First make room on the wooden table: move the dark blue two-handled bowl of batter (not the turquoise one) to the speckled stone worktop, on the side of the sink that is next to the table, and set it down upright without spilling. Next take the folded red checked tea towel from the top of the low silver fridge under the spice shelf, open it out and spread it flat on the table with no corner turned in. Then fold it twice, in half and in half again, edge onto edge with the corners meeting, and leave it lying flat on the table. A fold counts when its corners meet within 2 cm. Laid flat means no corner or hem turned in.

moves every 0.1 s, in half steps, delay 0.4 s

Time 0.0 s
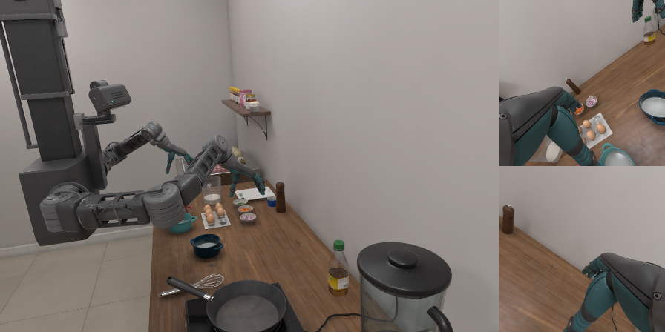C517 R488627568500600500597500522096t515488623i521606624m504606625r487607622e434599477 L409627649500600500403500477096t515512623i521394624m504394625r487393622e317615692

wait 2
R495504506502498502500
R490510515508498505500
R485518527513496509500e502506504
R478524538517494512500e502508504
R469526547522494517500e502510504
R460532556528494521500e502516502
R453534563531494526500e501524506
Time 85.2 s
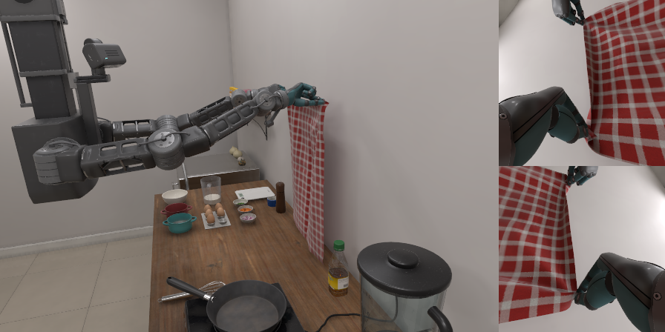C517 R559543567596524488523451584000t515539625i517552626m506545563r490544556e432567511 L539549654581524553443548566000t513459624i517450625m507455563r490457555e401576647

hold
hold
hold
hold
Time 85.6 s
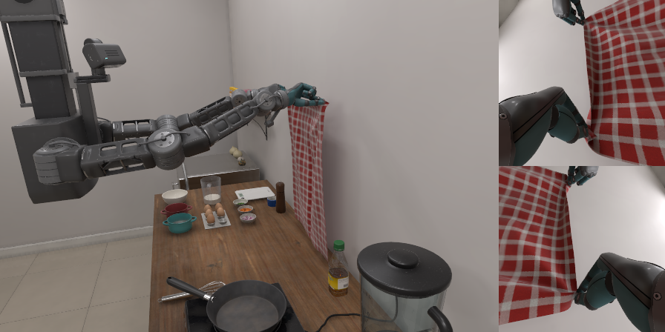C517 R559543567596524488523451584000t515539625i517552626m506545563r490544556e432567511 L539549654582524553443549566000t513459624i517450625m507455563r490457555e401576646

hold
hold
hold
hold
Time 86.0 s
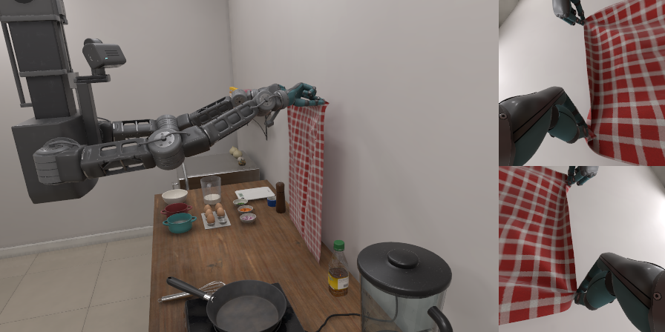C517 R559543567596524488523451584000t515539625i517552626m506545563r490544556e432567511 L539549654582524553443549566000t513459624i517450625m507455563r490457555e401576646

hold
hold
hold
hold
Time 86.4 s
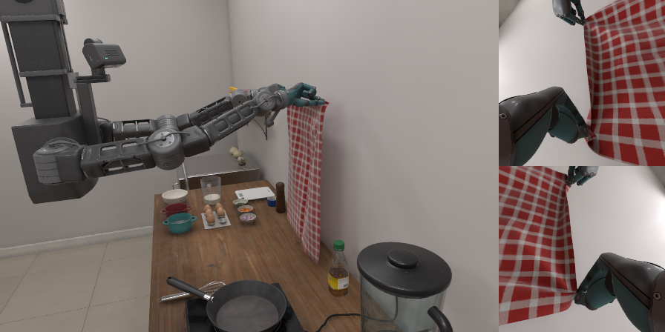C517 R559543567596524488523451584000t515539625i517552626m506545563r490544556e432567511 L539549654582524553443549566000t513459624i517450625m507455563r490457555e401576646

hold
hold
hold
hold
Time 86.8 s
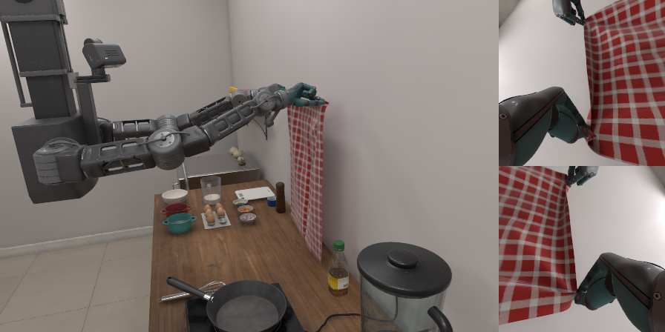C517 R559543567596524488523451584000t515539625i517552626m506545563r490544556e432567511 L539549654582524553443549566000t513459624i517450625m507455563r490457555e401576646

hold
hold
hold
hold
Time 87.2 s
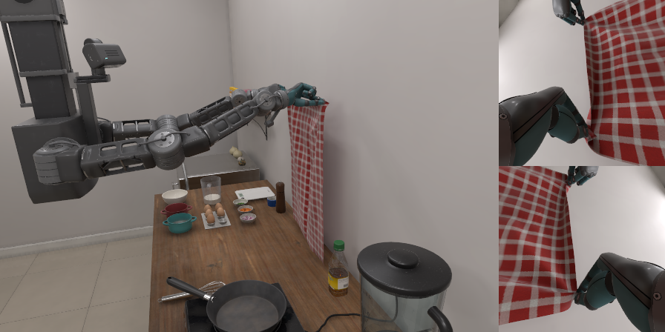C517 R559543567596524488523451584000t515539625i517552626m506545563r490544556e432567511 L539549654582524553443549566000t513459624i517450625m507455563r490457555e401576646

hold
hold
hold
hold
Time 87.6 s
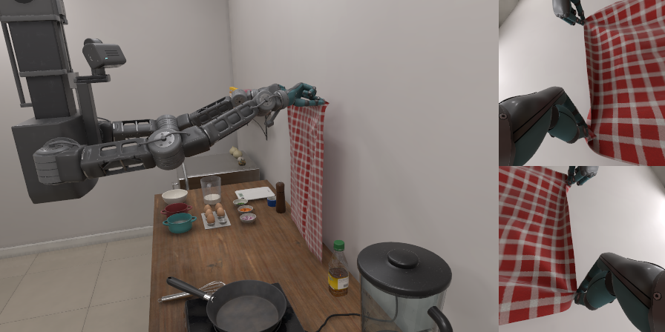C517 R559543567596524488523451584000t515539625i517552626m506545563r490544556e432567511 L539549654582524553443549566000t513459624i517450625m507455563r490457555e401576646

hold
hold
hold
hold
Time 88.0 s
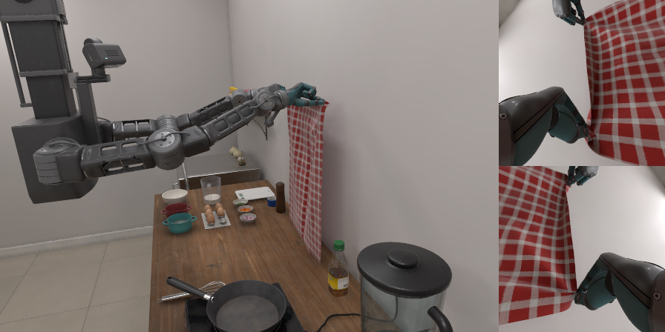C517 R559543567596524488523451584000t515539625i517552626m506545563r490544556e432567511 L539549654582524553443549566000t513459624i517450625m507455563r490457555e401576646

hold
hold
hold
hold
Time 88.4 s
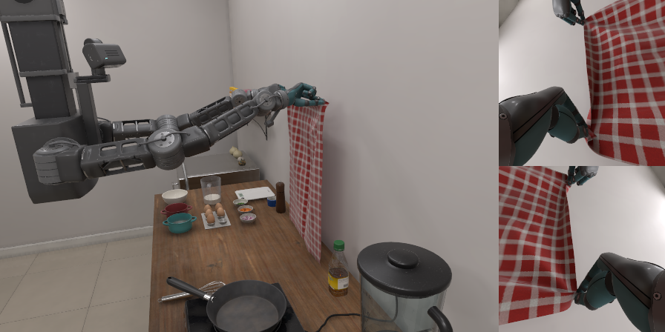C517 R559543567596524488523451584000t515539625i517552626m506545563r490544556e432567511 L539549654582524553443549566000t513459624i517450625m507455563r490457555e401576646

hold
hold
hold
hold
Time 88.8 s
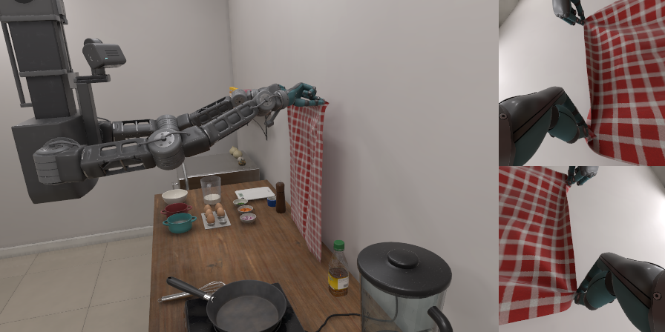C517 R559543567596524488523451584000t515539625i517552626m506545563r490544556e432567511 L539549654582524553443549566000t513459624i517450625m507455563r490457555e401576646

R492502499500500502500 L492502499498500502500
R482504496500498504500 L482504498
R477506493 L474506497498502504500
R475508493502498502500 L474508495
R476508495502498504500 L476508495498502502500
R477510493 L476510495498502504500
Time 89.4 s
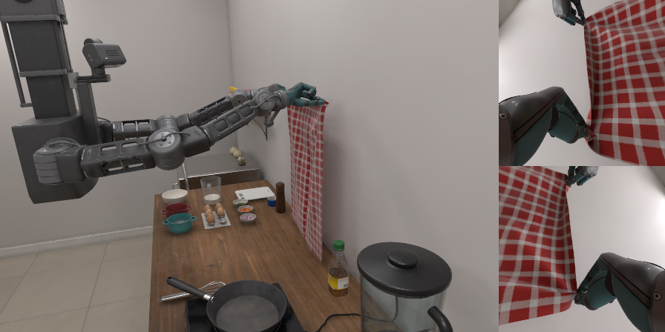C517 R559543567596525488523452584000t515539625i517552626m506545563r490544556e432567510 L539549653581524553443549566000t513459624i517450625m507455563r490457555e401577647

R471518493500496504500 L470516495497504506500
R467528492501494506500e499524452 L466526494497506506500
R465532492501492508500e495522449 L462534494497506506500
R465534490501492508500e493530455 L462534494497506506500
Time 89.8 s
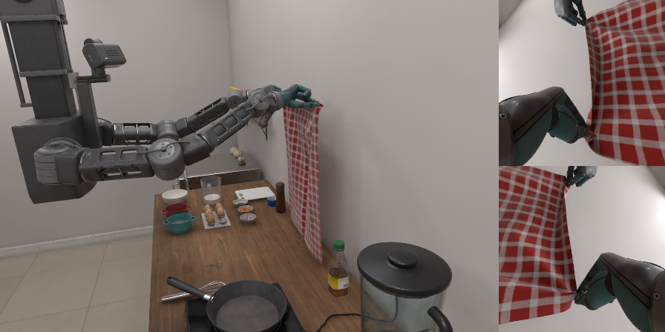C517 R553545566596527490523452585000t515539625i517552626m506545563r490544556e433574501 L533551652582527551443548566000t513459624i517450625m507455563r490457555e398585652

R463536490499492506500e493532457 L462536494497508508500
R461540490499494506500 L462540494497508510500
R451552489497492506500 L453548491496510514500
R439566485496490504500 L443558490496510520500
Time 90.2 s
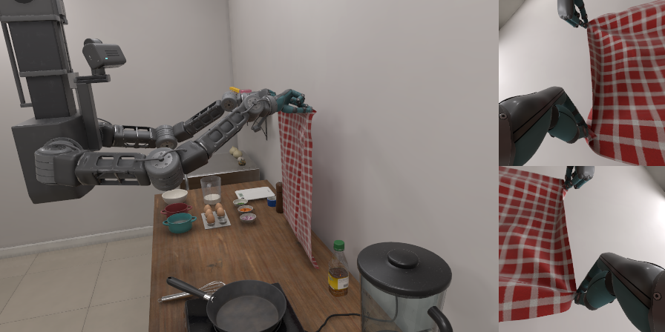C517 R546550565595531494521453585000t515539625i517552626m506545563r490544556e432580492 L526556651582531547443547568000t513459624i517450625m507455563r490457555e393593658

R430576482496488504500 L433568489495512524500
R426580482494488503500 L429574486495514526500
R426580482494488503500 L429574486495514526500
R424582482494488503500 L429574486495514528500
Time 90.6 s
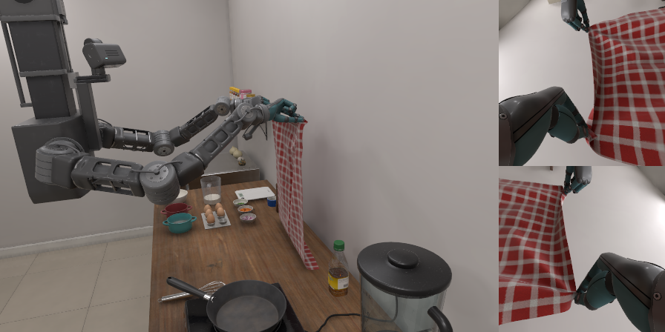C517 R537560562594535498518454587000t515539625i517552626m506545563r490544556e429589480 L517565649582539541444544570000t513459624i517450625m507455563r490457555e386599665

R424582482494488503500 L429574486495514528500
R424580482494488503500 L429574486495514528500
R424580482494486503500 L429574488497514528500
R426580482494486503500 L429574488497514528500
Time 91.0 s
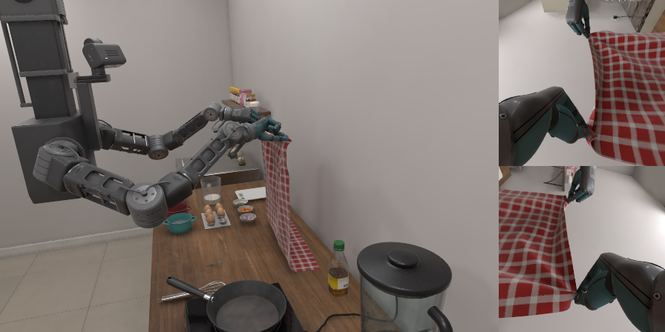C517 R523574559593536504513458590000t515539625i517552626m506545563r490544556e423596469 L505579646578552534444538573000t513459624i517450625m507455563r490457555e378604672

R426582482494488503500 L429576486495514528500
R424582482494488503500 L431576486495512528500
R424582482494488503500 L431574486495512526500
R424580482494488503500 L429574486495514526500
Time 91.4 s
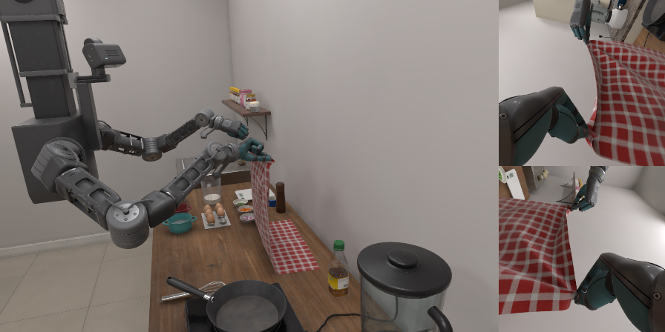C517 R505593555592539511504463593000t515539625i517552626m506545563r490544556e410604453 L488597642569569524445528579000t513459624i517451625m507455563r490457555e366608680

R424580482494490501500 L429576486495512528500
R424580482494492501500 L429576486497512528500
R424580482492494501500 L427574484497510528500
R421578483492494499500 L427574484497510528500
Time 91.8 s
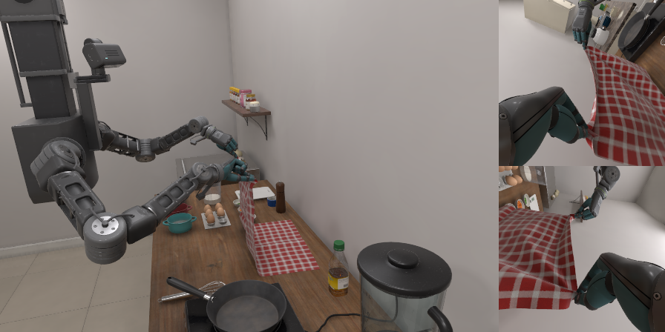C517 R490610551590541517497467594000t515539625i517552626m506545563r490544556e399606443 L473613639557581515448521583000t512459624i517451625m507455563r490457555e356611684

R419580483492496499500 L427576486495510528500
R419580483492496499500 L427576486495510528500
R421580483492496499500 L427574484497508528500i507533479
R421580483492496499500 L427574484497508526500t510465481
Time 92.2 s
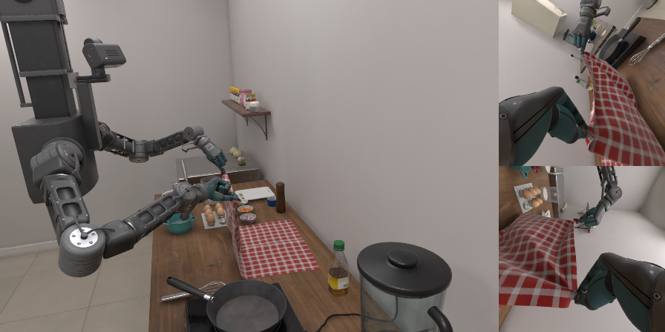C517 R474627548588543520492472596000t515539625i517552626m506545563r490544556e386610437 L457629635541591509451514586000t511459624i517451625m507455563r490457555e348612687

R420580481492496499500 L427574484497508526500
R417580483492496497500 L425576486497508528500
R419580483492496497500 L427574484495510530500t511475487i504519486
R419580483492498499500 L429576484495510530500t510480490i503514490
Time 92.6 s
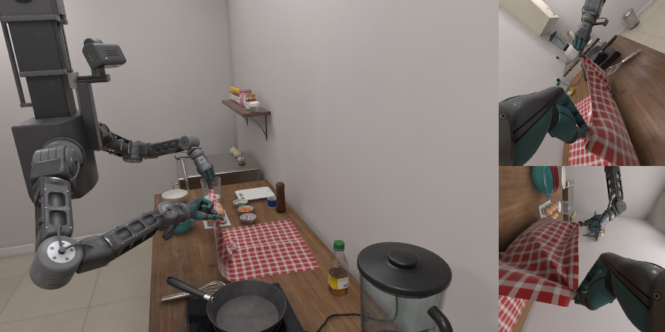C517 R458643544588543520489477597000t515539625i517552626m506545563r490544556e370616434 L442645631523597504455507589000t509458623i518452624m507455563r490457555e341613688

R419580483492498499500 L429576484495508532500t510480490
R419578483492496499500 L430574482492508533500i504515489
R419578485492496499500 L431572482492508535500t507510505i497485507m500502504r500501504
R419578485494496499500 L433572483492508535500t507511506i497483508m500502506r500502506
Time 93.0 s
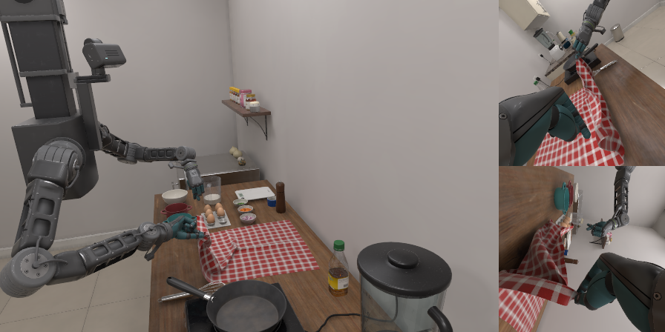C517 R443657541588542521486482597000t515539625i517552626m506545563r490544556e356620434 L428659628507600501459502591000t508444617i520469616m506454562r490457555e336614689

R421574485494498499500 L435570485492506533500t507511505i498484506m500502508r500502507
R427568486494498499500 L437566485491506531500m500501507r500501505
R445554490496498500500 L453550489493504525500t507507503r500501504
R465536492498498500500 L469534491496504518500m500500503
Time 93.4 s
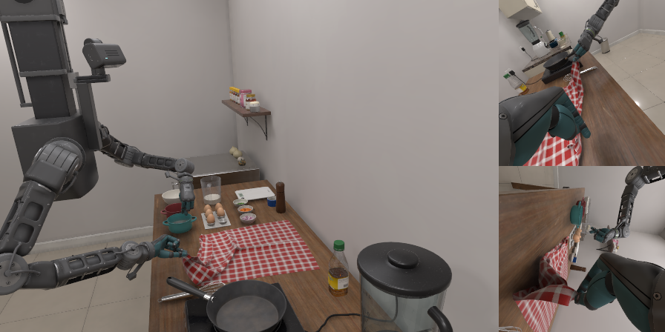C517 R425675537588542520483488598000t515539625i517552626m506545563r490544556e330623441 L410676624480598495465498594000t508449620i519462621m506455564r490458558e334619686

R484518496 L486516496r500500502
R496506500498500500500 Lt506505502m500500502
R500500500 L500500500i500491503
hold
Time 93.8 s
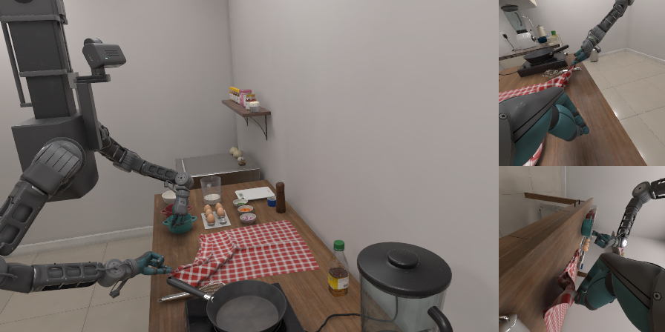C517 R411688534588542520482491598000t515539625i517552626m506545563r490544556e317623447 L398688621461592491469496595000t507452622i519458622m506457572r490460564e333623683

hold
L500500500t505506502
Li500491503
hold
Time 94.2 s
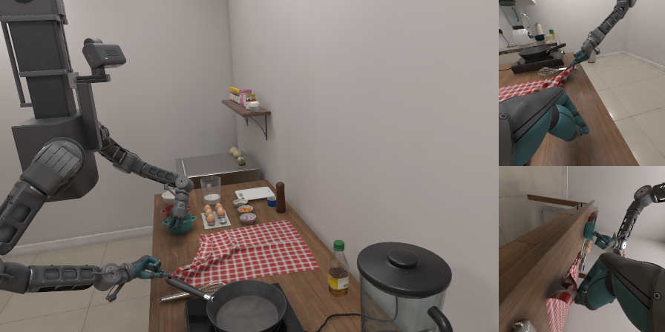C517 R410690534588542520481492598000t515539625i517552626m506545563r490544556e316623448 L397689621459591491470496595000t508452622i519458622m506457574r490460566e333623683

Lt505504502i501491503
Lt504504502
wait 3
Li501491503
Lt503504501
hold
hold
Lt503502501i501494502
Li501495502m500500499r500500499
hold
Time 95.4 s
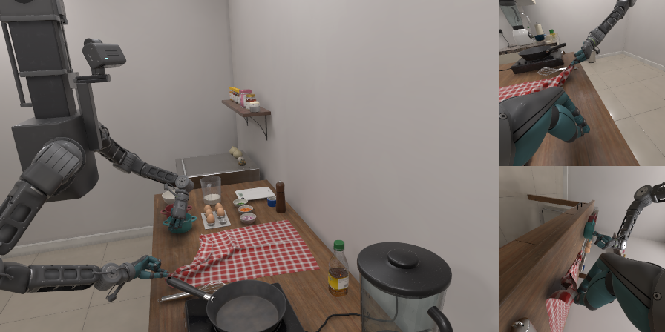C517 R410690534588542520481492598000t515539625i517552626m506545563r490544556e316623447 L397689621459591491470496595000t509455622i520455624m506457574r490460566e333623683

Lt502502501m500500499
Lm500500499
Lt502501501
Lt502500500i500499500m500500499r500500499
Lm500500498r500500498
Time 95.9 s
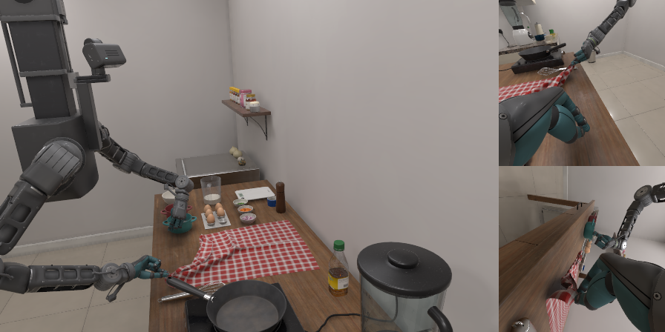C517 R410690534588542520482492598000t515539625i517552626m506545563r490544556e316623447 L397689621459591491470496595000t509455622i521452625m506457573r490460565e333623683

Lt502499500i501501500
L508492501t502501500i501500500
L520480500t502503501i500497501m500500501r500500501
L538464500500498500500t502516502i499487502m500500503r500500503
L554450502500496500500i498482502
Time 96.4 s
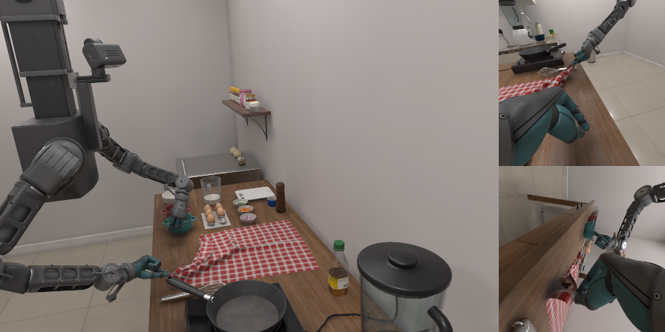C517 R410690534588542520482492598000t515539625i517552626m506545563r490544556e316623447 L397689621459591491470496595000t509455622i521452625m506456572r490460564e333623683

L556452504504488496500t501515501i497486500
L546468505507476493500t501505500i497494499
L532488505509468493500t501504500i498496499
L524498505509466493500t502501500i499499500
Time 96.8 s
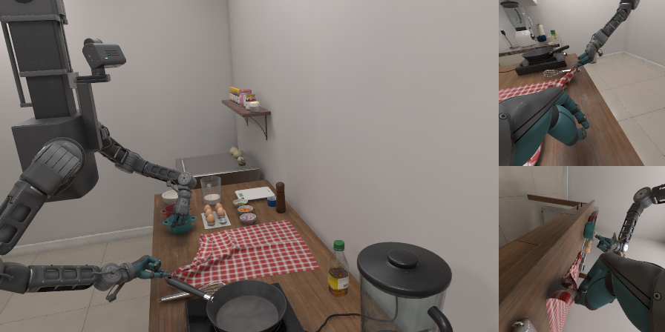C517 R410690534588542520482492598000t515539625i517552626m506545563r490544556e316623448 L402684621459591490469496595000t511463623i521445626m506457573r490460565e336623682

L524498503509466491500t501502500i498498500
L522498502509466491500t501502500e482486514
L520500502509466491500
L522500504511466491500t501501501i499499500
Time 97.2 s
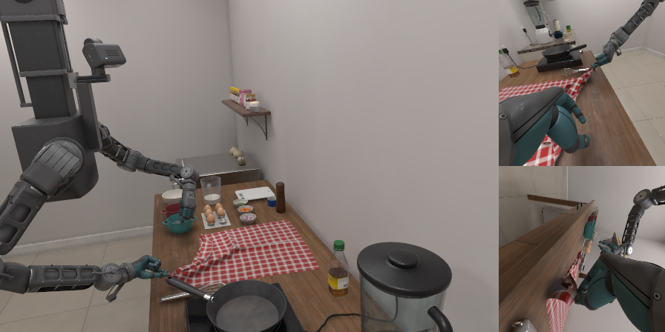C517 R410690534588542520482492598000t515539625i517552626m506545563r490544556e316623448 L412678622465593488451493587013t513473624i518434626m506456574r490460566e337621683

L522500502511466491500t502500501
L522500502511466491500
L520500504509466491500t501500500
L522500504509466491500
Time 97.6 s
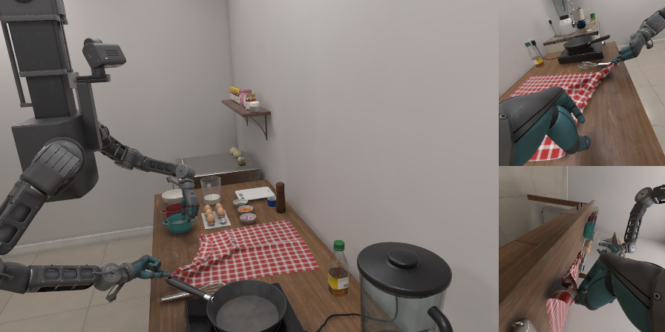C517 R410690534588542520481492598000t515539625i517552626m506545563r490544556e317623448 L417678623474596487431491572015t514475624i516433626m507456574r490460566e334619686

L522500502509466491500
R500500500 L522500500509466491500
L522500500511466491500i499499500
L522500502511466493500
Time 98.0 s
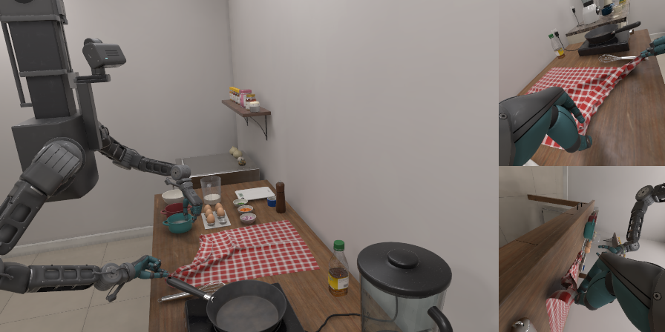C517 R410690534588542520481492598000t515539625i517552626m506545563r490544556e317623448 L422678624483598489415491552015t515474625i516432626m507456574r490460566e331620686

L522498502509466491500t500501500
L522500502509466491500
L520500502509466493500i500499500
L520498502509470493500
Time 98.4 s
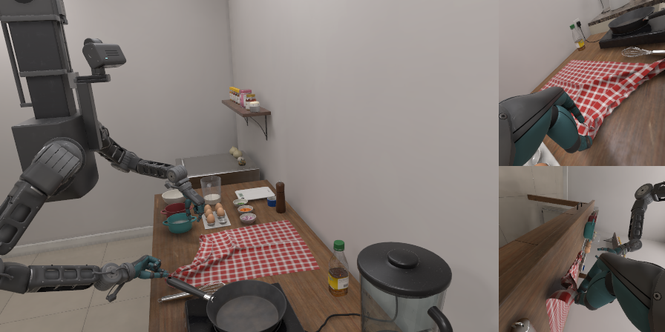C517 R410690534588542520482492598000t515539625i517552626m506545563r490544556e316623448 L426678624491599493405493530016t515475625i515432626m507456574r490460566e331623683

L518500502507476493500
L512500501507484495500
L506500501504490498500
hold
